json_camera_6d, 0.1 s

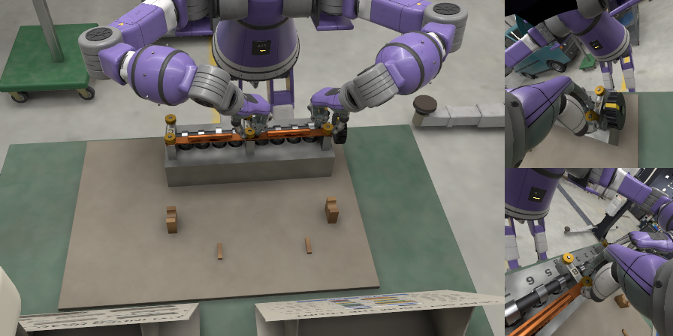R -7 -86 1185, -1 65 76, 83 -41 36, 19, tips 15 31 124, 24 66 125, 6 64 125, -10 41 59. L 179 -102 1200, -1 65 76, 69 56 -47, 26, tips 17 -26 124, 24 -65 124, 7 -68 125, -10 -40 59. Base. Camera 1001, 1 -65 -76
{"right": {"position": [-0.007, -0.086, 1.185], "rotation": [-0.552, -0.638, 0.536, 0.834, -0.415, 0.365], "gripper": 0.019, "thumb": [0.015, 0.031, 0.124], "index": [0.024, 0.066, 0.125], "middle": [0.006, 0.064, 0.125], "ring": [-0.010, 0.041, 0.059]}, "left": {"position": [0.179, -0.102, 1.200], "rotation": [0.727, -0.519, 0.451, 0.687, 0.558, -0.465], "gripper": 0.026, "thumb": [0.017, -0.026, 0.124], "index": [0.024, -0.065, 0.124], "middle": [0.007, -0.068, 0.125], "ring": [-0.010, -0.040, 0.059]}, "base": [0.000, 0.000, 0.000]}

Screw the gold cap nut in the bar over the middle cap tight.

{"right": {"position": [-0.007, -0.087, 1.185], "rotation": [-0.191, -0.745, 0.639, 0.981, -0.132, 0.139], "gripper": 0.004, "thumb": [0.016, 0.037, 0.122], "index": [0.023, 0.063, 0.124], "middle": [0.006, 0.060, 0.124], "ring": [-0.010, 0.041, 0.058]}, "left": {"position": [0.180, -0.103, 1.201], "rotation": [0.400, -0.695, 0.597, 0.916, 0.312, -0.251], "gripper": 0.025, "thumb": [0.017, -0.027, 0.124], "index": [0.023, -0.065, 0.124], "middle": [0.007, -0.068, 0.125], "ring": [-0.010, -0.040, 0.059]}, "base": [0.000, 0.000, 0.000]}
